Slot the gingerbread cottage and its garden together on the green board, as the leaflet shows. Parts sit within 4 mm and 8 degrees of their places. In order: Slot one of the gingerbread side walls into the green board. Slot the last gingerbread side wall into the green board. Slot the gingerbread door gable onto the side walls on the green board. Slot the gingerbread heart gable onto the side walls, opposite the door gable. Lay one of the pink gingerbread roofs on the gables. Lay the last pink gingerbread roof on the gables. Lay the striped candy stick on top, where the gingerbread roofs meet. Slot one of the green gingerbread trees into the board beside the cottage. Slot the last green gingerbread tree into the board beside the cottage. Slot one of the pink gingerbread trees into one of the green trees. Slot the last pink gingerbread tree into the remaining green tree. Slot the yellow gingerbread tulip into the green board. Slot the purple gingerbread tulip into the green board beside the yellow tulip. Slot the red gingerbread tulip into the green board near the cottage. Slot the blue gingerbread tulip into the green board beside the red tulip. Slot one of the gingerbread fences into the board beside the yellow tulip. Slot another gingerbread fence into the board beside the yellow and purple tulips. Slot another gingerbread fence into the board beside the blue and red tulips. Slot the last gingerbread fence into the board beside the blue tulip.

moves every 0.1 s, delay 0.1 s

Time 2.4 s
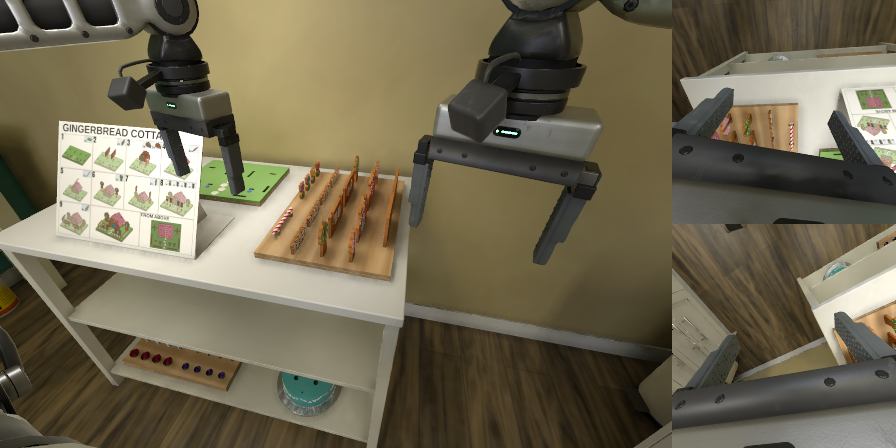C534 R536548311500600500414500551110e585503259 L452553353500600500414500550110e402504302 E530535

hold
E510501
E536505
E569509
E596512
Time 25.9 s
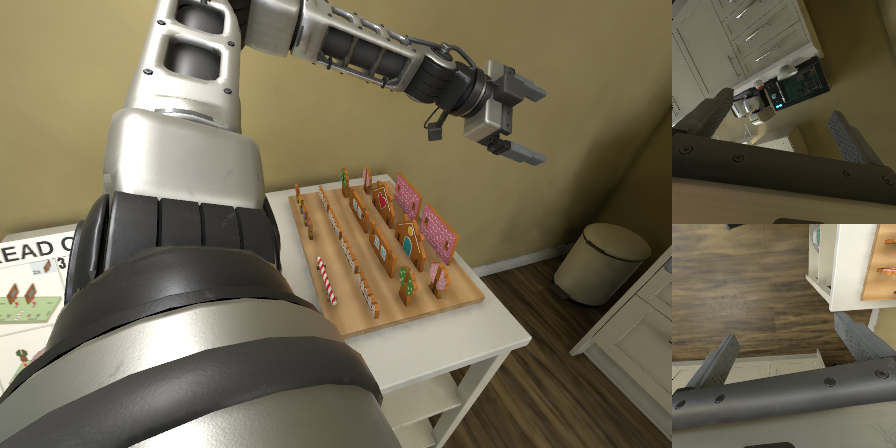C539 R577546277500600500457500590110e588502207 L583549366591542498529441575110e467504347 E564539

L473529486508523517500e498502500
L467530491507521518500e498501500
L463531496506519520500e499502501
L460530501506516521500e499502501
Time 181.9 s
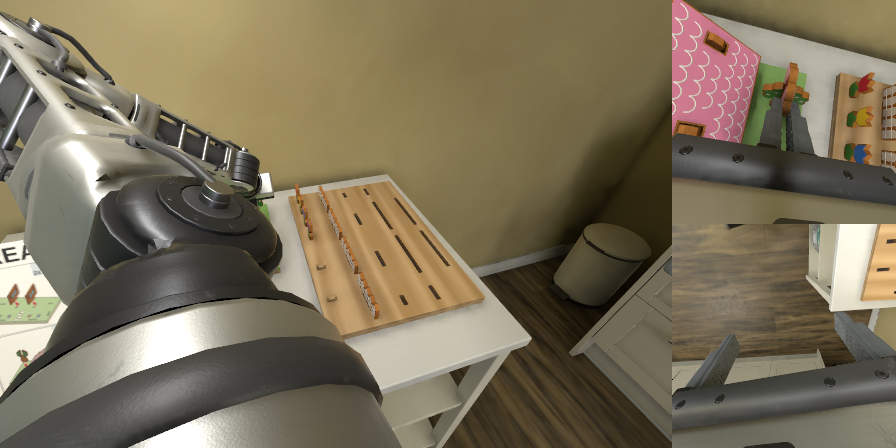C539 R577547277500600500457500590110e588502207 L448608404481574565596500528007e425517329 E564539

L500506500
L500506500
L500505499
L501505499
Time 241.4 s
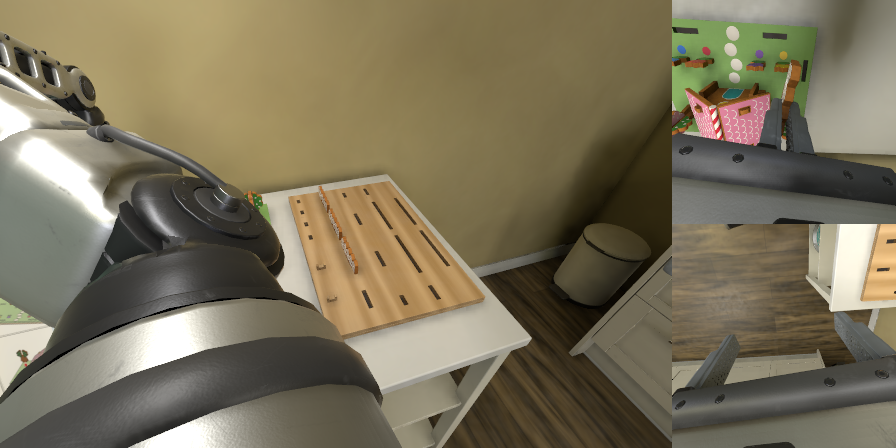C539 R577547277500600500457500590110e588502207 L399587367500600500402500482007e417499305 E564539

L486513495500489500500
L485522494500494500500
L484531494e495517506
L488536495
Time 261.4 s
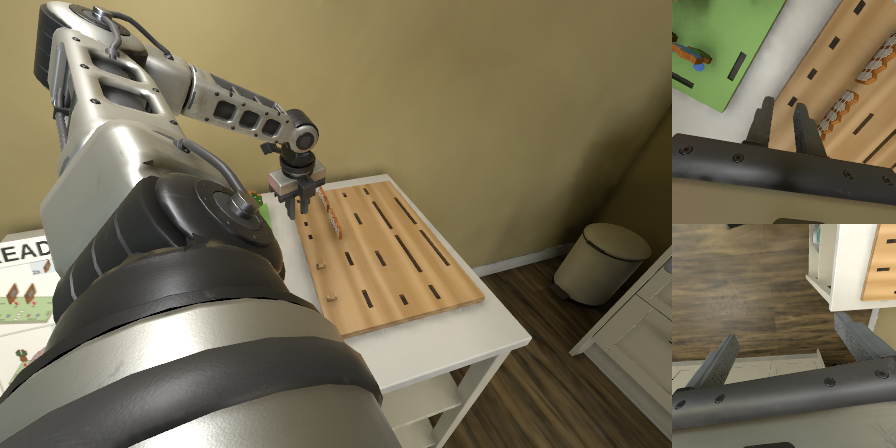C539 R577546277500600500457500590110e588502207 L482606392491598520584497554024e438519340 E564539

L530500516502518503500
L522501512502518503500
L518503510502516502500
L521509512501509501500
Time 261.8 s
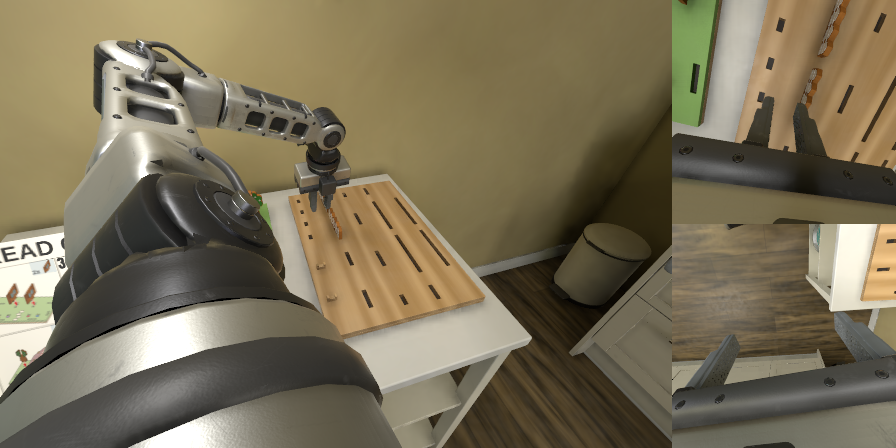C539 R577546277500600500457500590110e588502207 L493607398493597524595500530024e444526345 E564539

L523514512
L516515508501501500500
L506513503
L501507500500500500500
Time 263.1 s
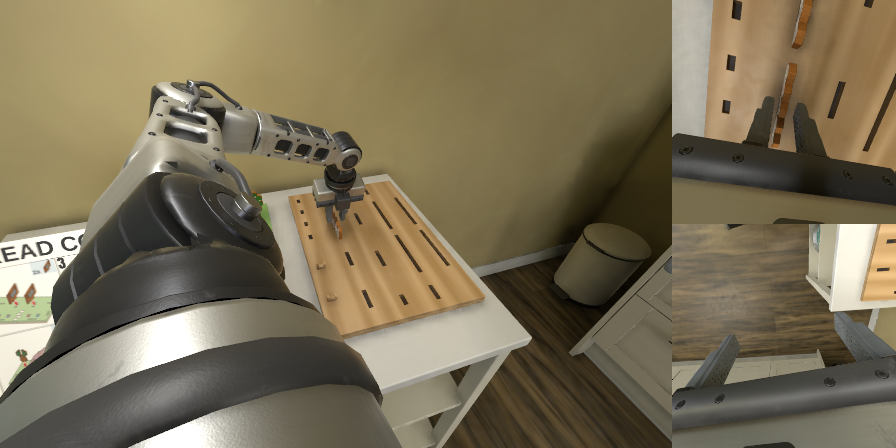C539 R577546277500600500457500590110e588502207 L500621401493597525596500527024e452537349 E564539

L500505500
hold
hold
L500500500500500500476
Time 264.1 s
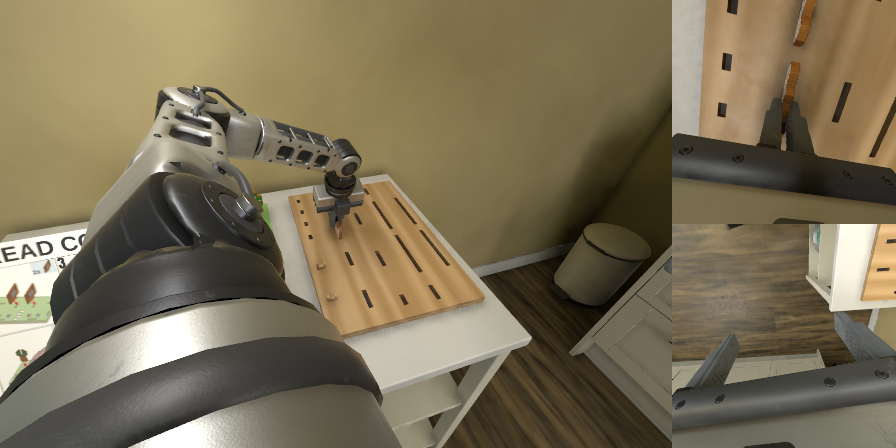C539 R577546277500600500457500590110e588502207 L500623401493597525596500527007e452538349 E564539

L498479499
L491469494
L483466488500499500500
L480474486500495500500
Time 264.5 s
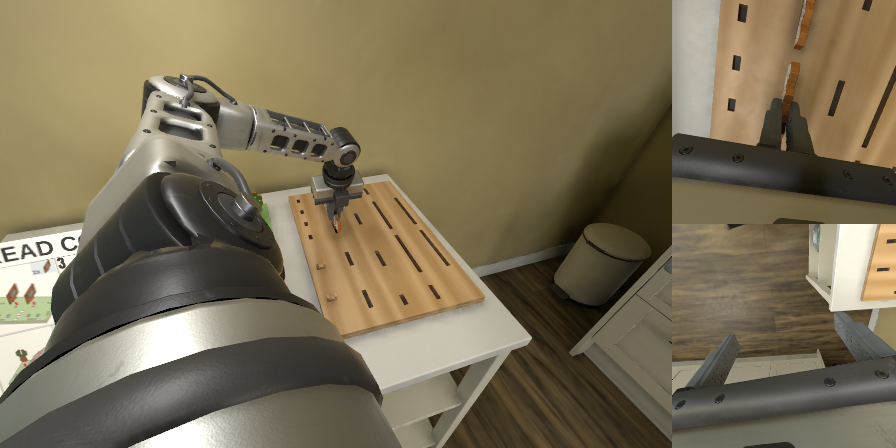C539 R577546277500600500457500590110e588502207 L498612400493596525596500527007e446529346 E564539

L480486486500490500500
L484493489500485500500
L487495492499482500500
L488497492499481500500
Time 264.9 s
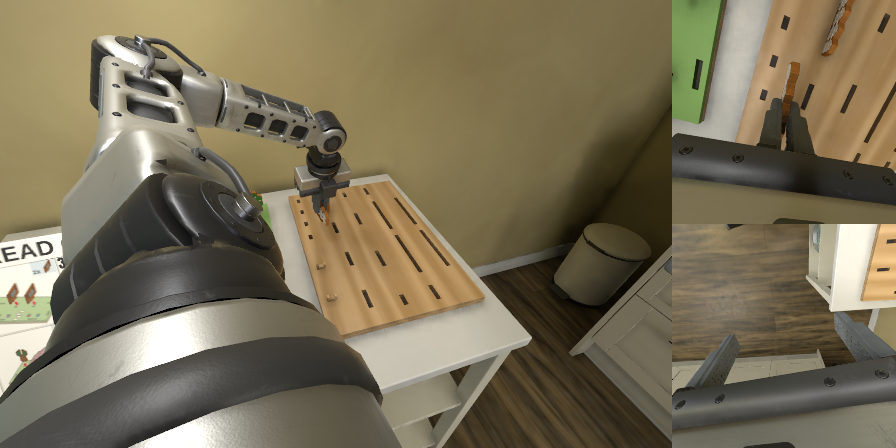C539 R577546277500600500457500590110e588502207 L490606394489596524590499544007e442523343 E564539

L487498491500481500500
L485498490500481500500
L484497489500481500500
L482498487500482501500e492494494
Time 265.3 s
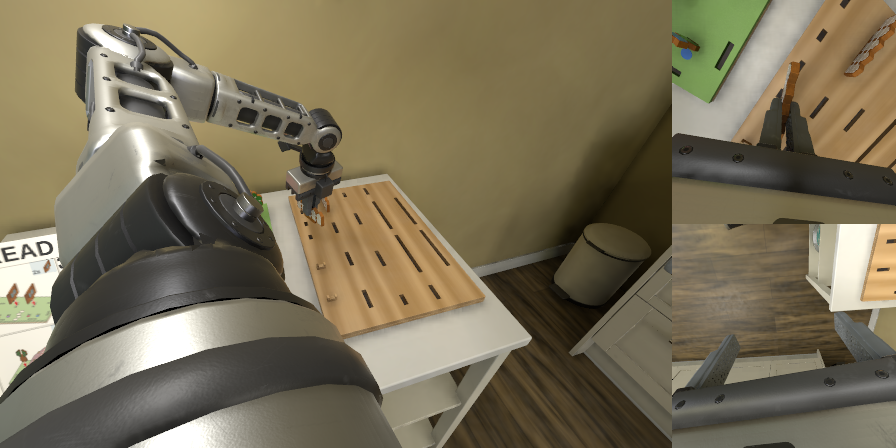C539 R577546277500600500457500590110e588502207 L484605390483597519573499568007e440519342 E564539

L481499486499482501500
L480498486499481500500
L479498485500481500500
L479499484500482500500
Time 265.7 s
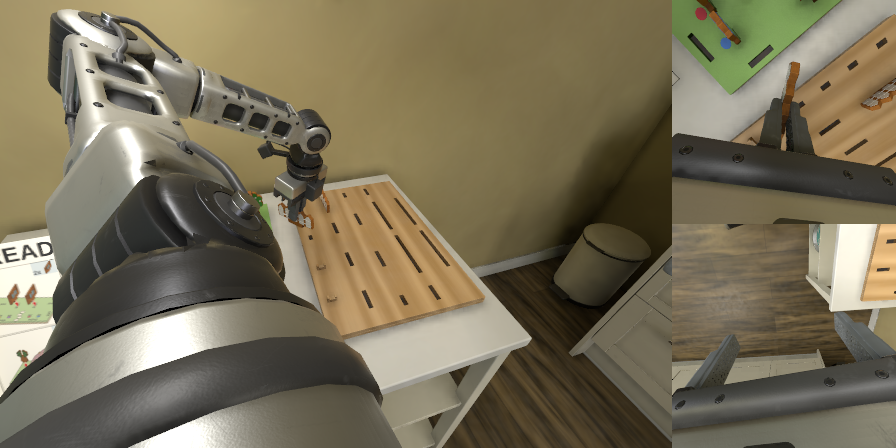C539 R577547277500600500457500590110e588502207 L475604384478597513551500586007e436516338 E564539

L479499485500482500500
L480499486500481500500
L482500486500481500500
L484500487499481500500
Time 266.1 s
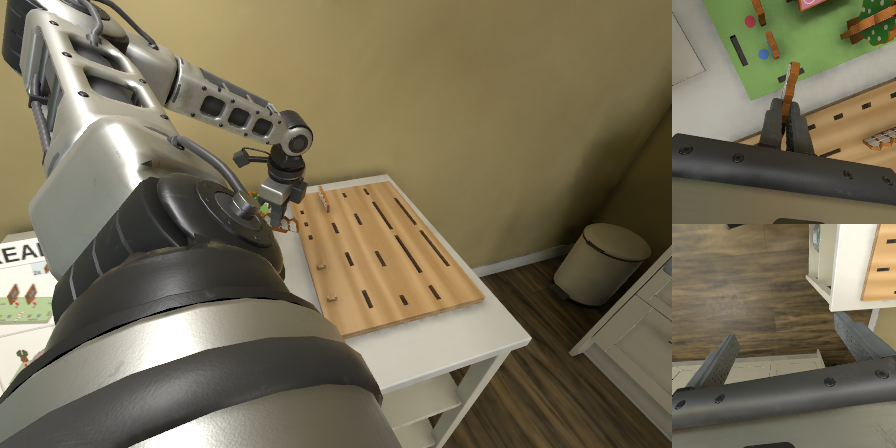C539 R577547277500600500457500590110e588502207 L466604377475597507524499597007e433511334 E564539

L485500489499481500500
L487501491500482500500
L488502491500482500500
L490502491500482500500
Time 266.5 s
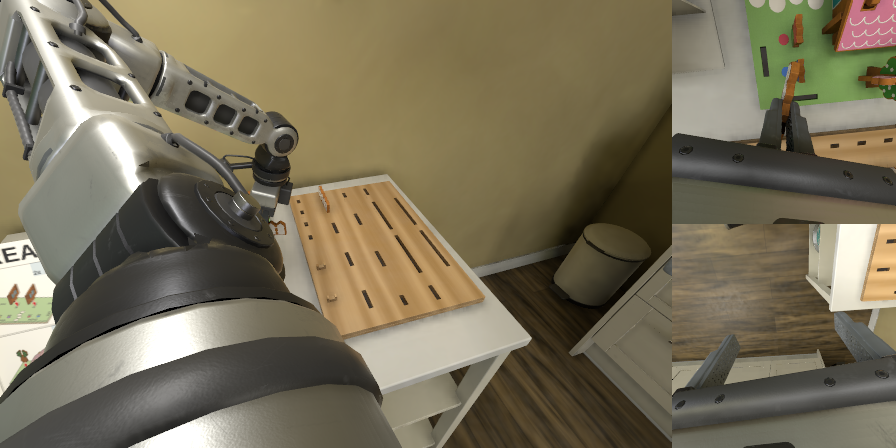C539 R577547277500600500457500590110e588502207 L460605373474597499496500600007e432509332 E564539

L490502492500483501500
L486506490500487500500
L482511487500492500500
L482518487
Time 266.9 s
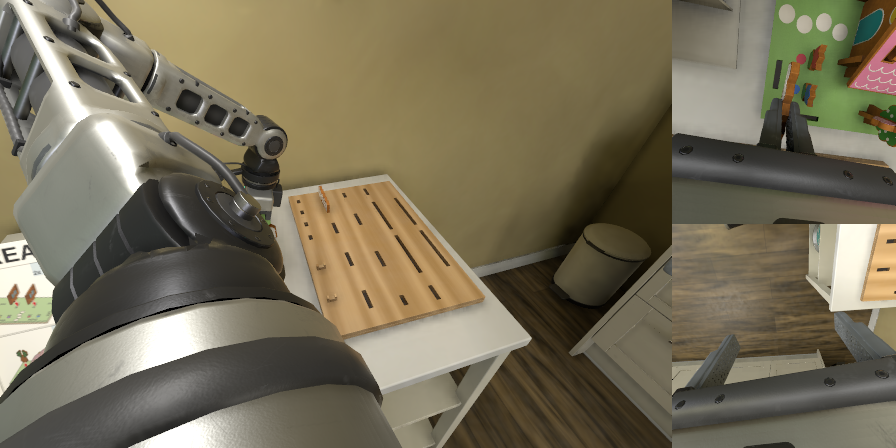C539 R577547277500600500457500590110e588502207 L454607368475597493473500596007e431507330 E564539

L485524489
L492523494
L497517498
L499510499
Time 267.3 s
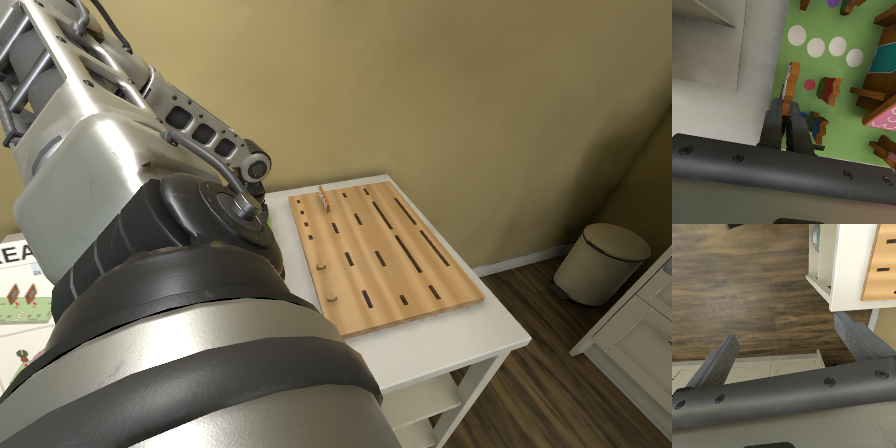C539 R577547277500600500457500590110e588502207 L449616365475596493472500596007e432509332 E564539

L500504500
L500502500
hold
hold
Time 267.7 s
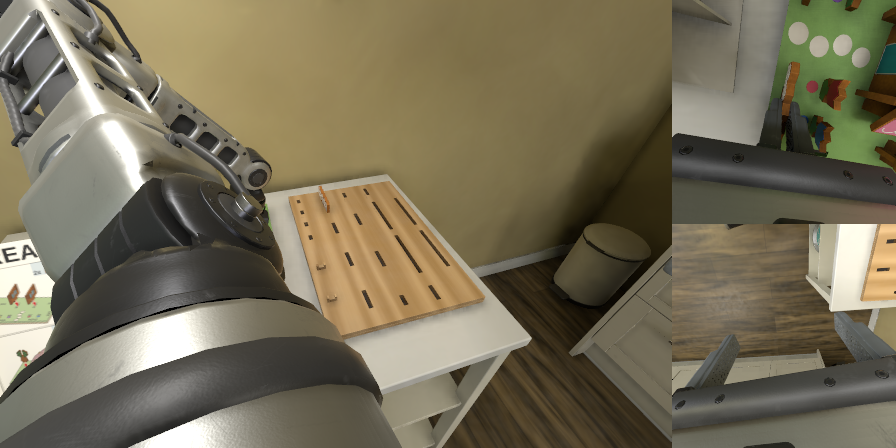C539 R577547277500600500457500590110e588502207 L449618364475596493472500596007e432510333 E564539

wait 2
L500500501
L500502501
L500504500
L500504500
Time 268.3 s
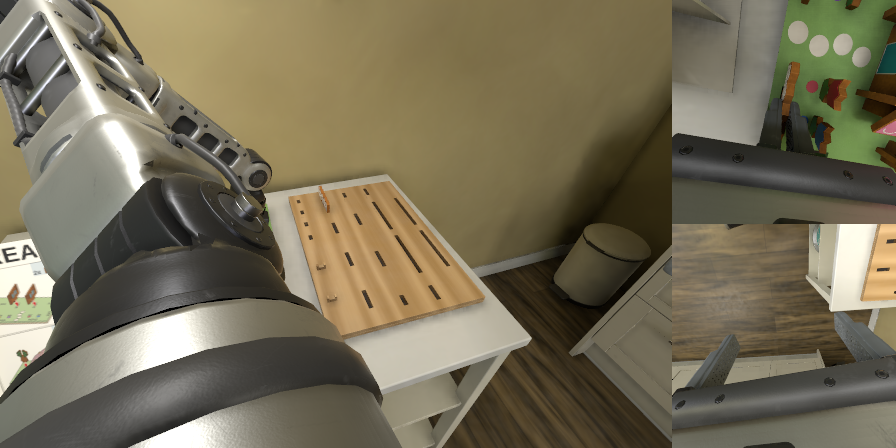C539 R577547277500600500457500590110e588502207 L449619365475596493472500596007e433510333 E564539

L500504500
L500505500
L500505500
L500505500
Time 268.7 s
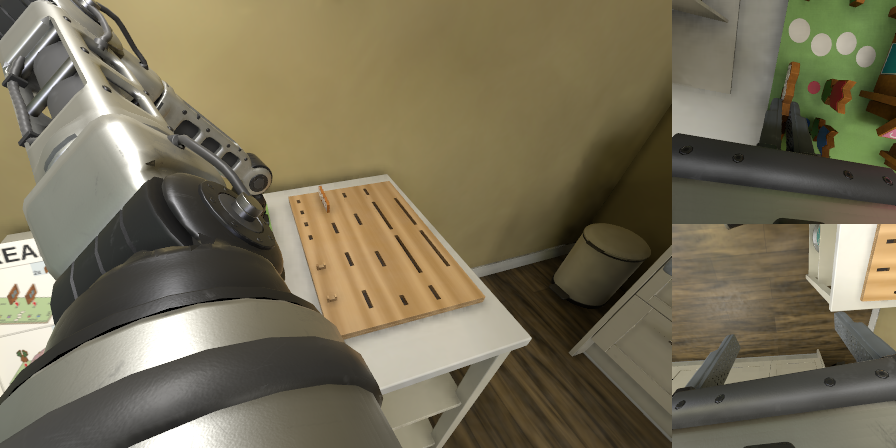C539 R577547277500600500457500590110e588502207 L448621365475597493472500596007e433512334 E564539

L500505500
L500503500
hold
hold
L500501500500500500517
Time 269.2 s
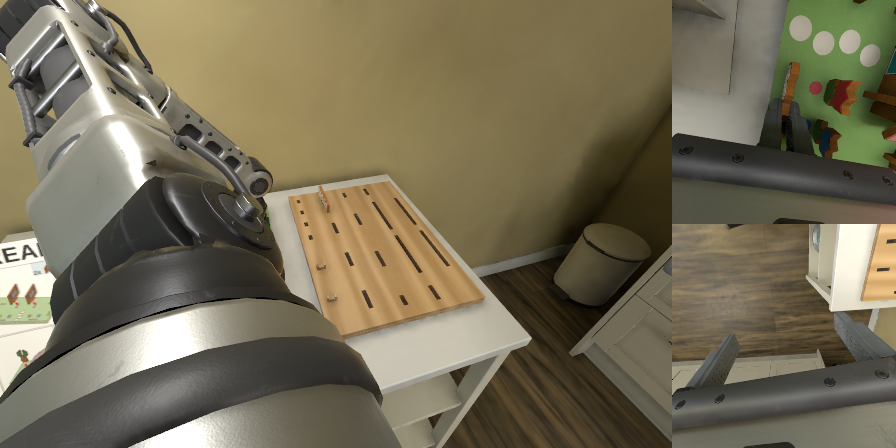C539 R577547277500600500457500590110e588502207 L449622365475597493472500596007e434512335 E564539

hold
hold
hold
L500493500
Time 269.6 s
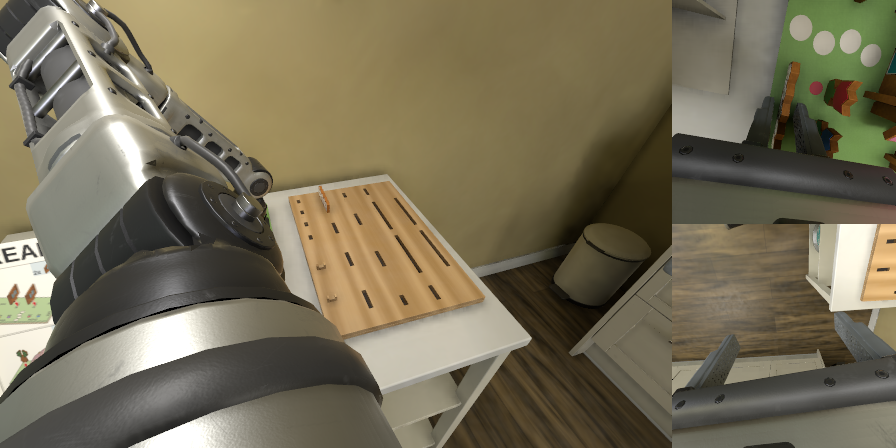C539 R577547277500600500457500590110e588502207 L449623365475597493472500596024e434512335 E564539

L500482500
L500470500e489486484
L500460500
L499453500
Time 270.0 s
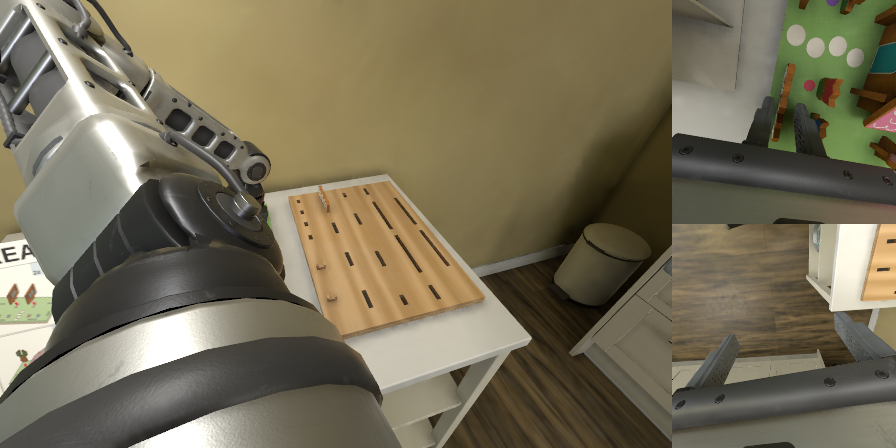C539 R577546277500600500457500590110e588502207 L449610365475597493472500596024e430506329 E564539

L499448500
L500447500
L501447501
L503461503498503498500
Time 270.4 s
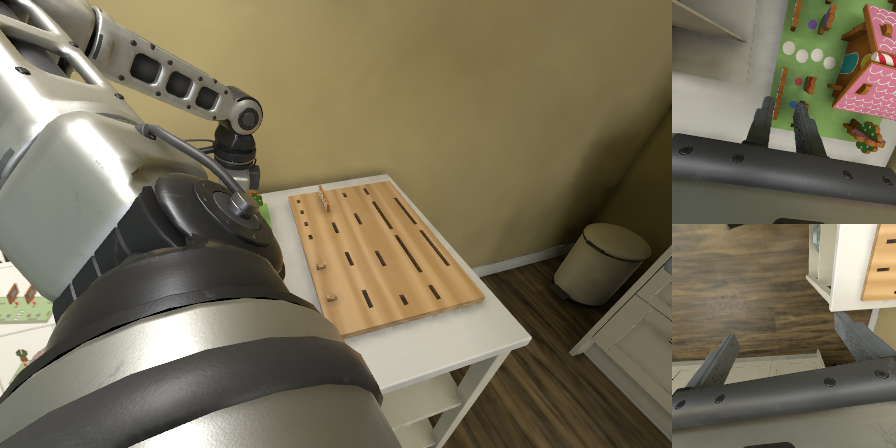C539 R577546277500600500457500590110e588502207 L449587365475597493473499596024e426497318 E564539

L505487506495508494500
L508513509492512491500
L510532511492514491500
L512540512494515492500
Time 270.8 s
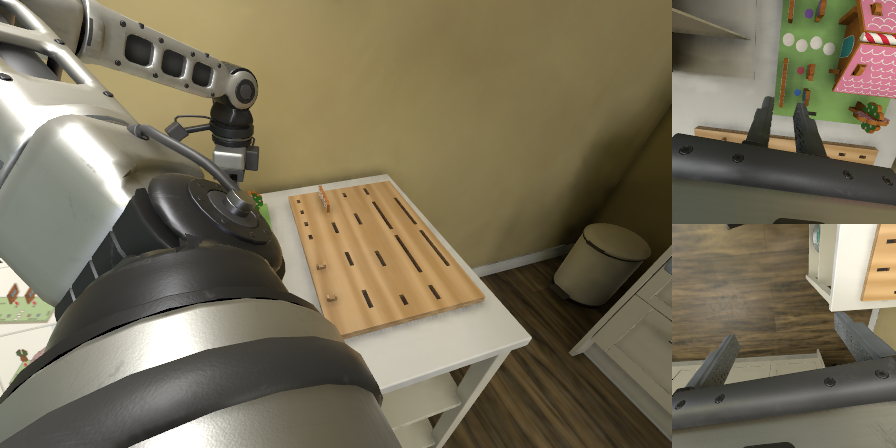C539 R577546277500600500457500590110e588502207 L452589368484598487489511599024e426502322 E564539

L514541513495516492500
L515538514496517493500
L517534515497517493500
L518530516498517494500
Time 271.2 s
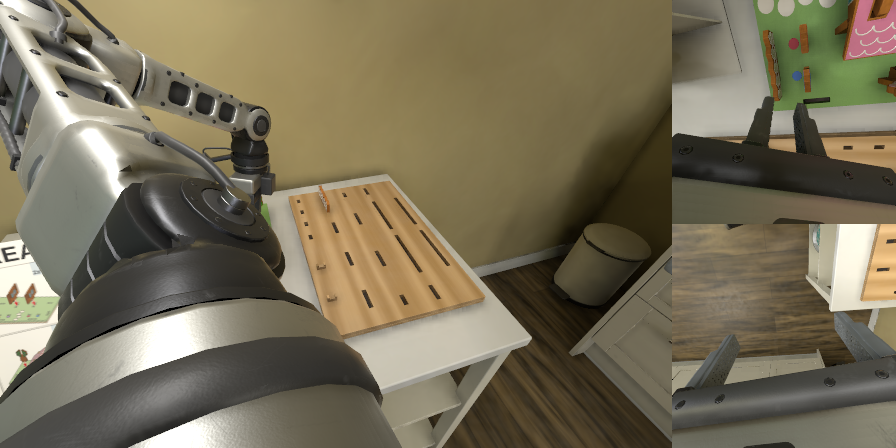C539 R577546277500600500457500590110e588502207 L458606374492598483516518597024e430514332 E564539

L518527518500518495500
L519524520501518495500
L520520521501518496500
L520515523502518497500
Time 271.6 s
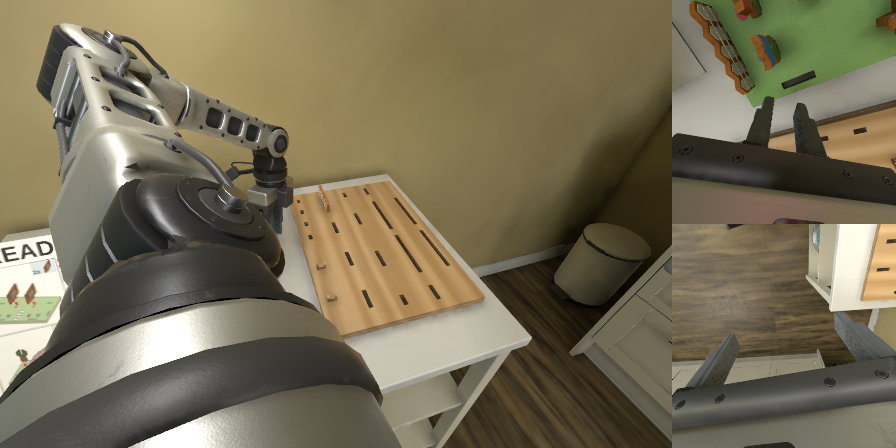C539 R577546277500600500457500590110e588502207 L467617383494599485543516589024e437524341 E564539

L520511525503518497500
L519507527504518498500
L519503529505517499500
L519499531506517499500
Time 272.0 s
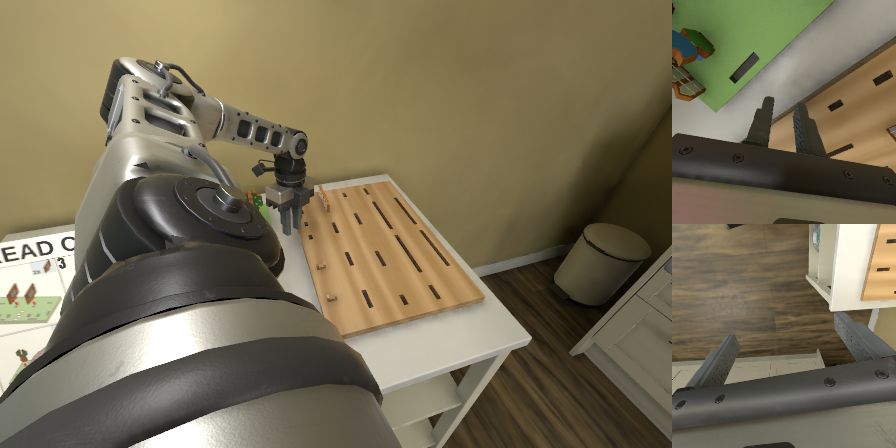C539 R577546277500600500457500590110e588502207 L476620395494599491566511574024e445531346 E564539

L519495532507517499500
L518490533508517500500
L517485534508517501500
L516481535508517501500
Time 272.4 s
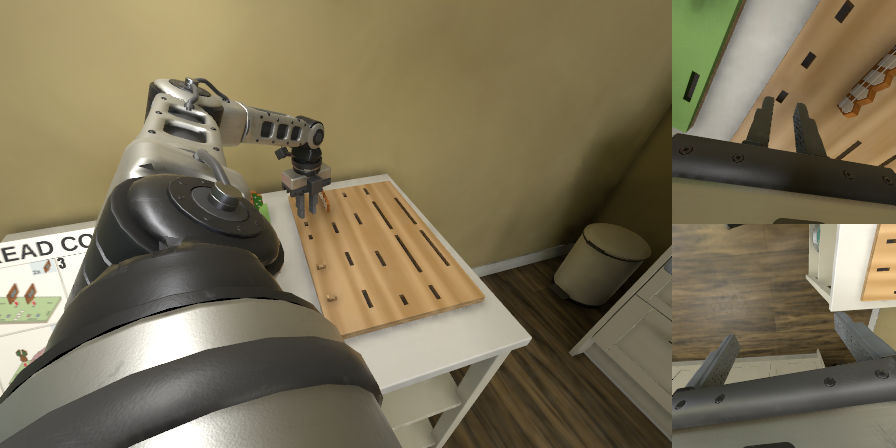C539 R577546277500600500457500590110e588502207 L484616409494600504583503555024e453537349 E564539

L515477536509516502500
L514476535511515503500
L512478532511515503500
L510490526509512502500
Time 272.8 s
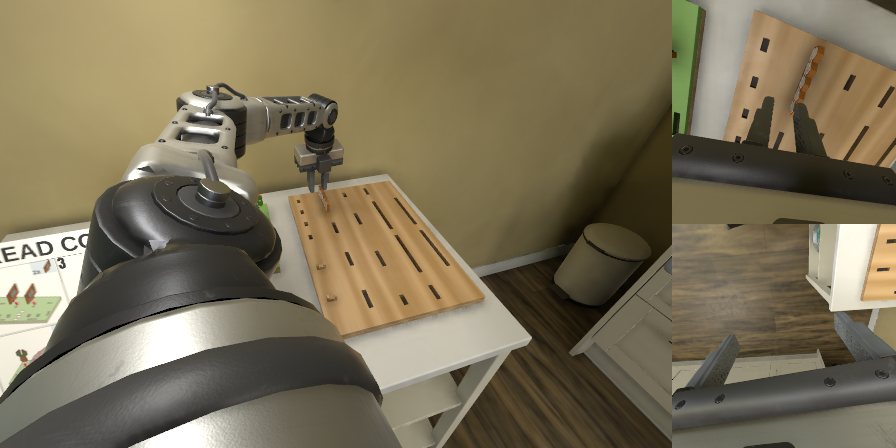C539 R577546277500600500457500590110e588502207 L490606424493598520594500534024e460539351 E564539

L507509518505507501500
L504520511502503501500
L502519505
L501512502501500500500
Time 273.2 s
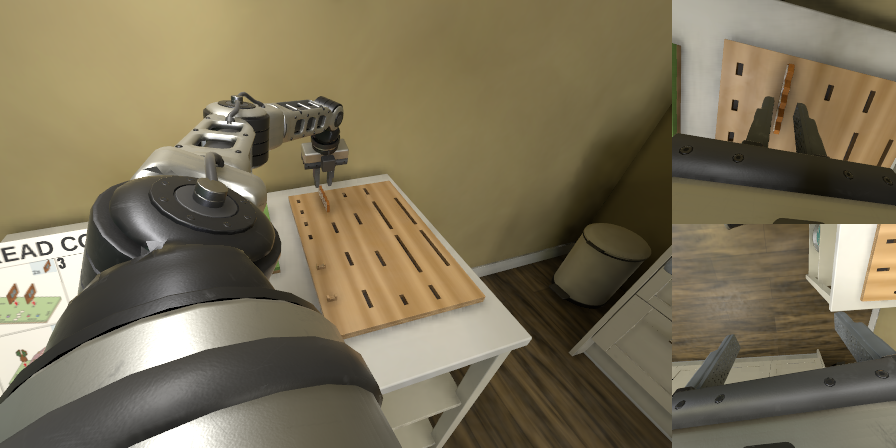C539 R576546277500600500457500590110e588502206 L492612430493597524596500527024e467543352 E564539

L500505500
hold
hold
L499507500
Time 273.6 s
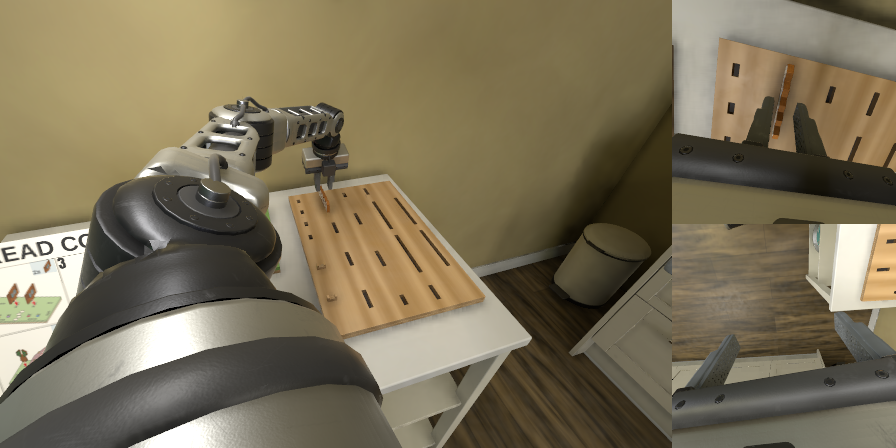C539 R577546277500600500457500590110e588502207 L492613430493597525596500527024e467544352 E564539

L499514499
L500517499
L501517500
L501514500
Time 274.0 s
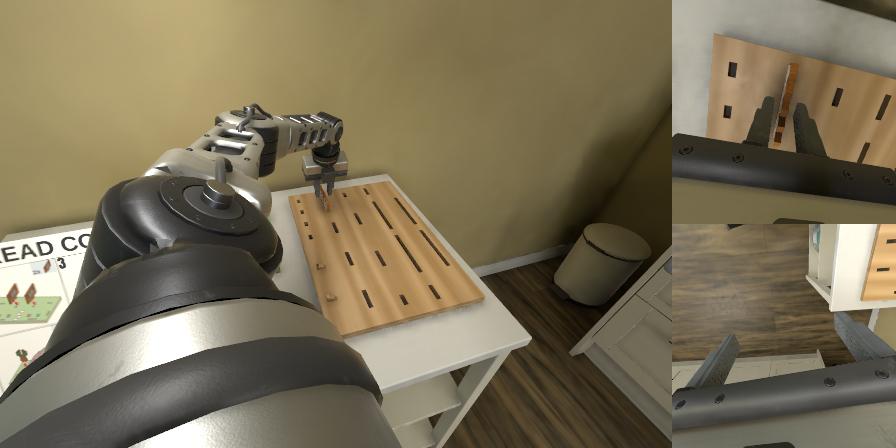C539 R577546277500600500457500590110e588502207 L492620430493597525596500527024e470547352 E564539

L500510500
hold
L500501500
L500500500500500500476
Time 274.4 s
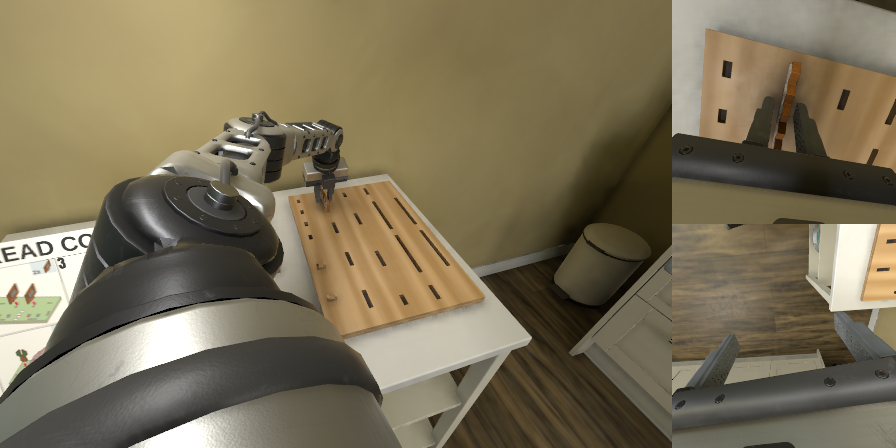C539 R577546277500600500457500590110e588502207 L492623430493597525596500527024e471548352 E564539

hold
hold
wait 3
L500490500
L499479499
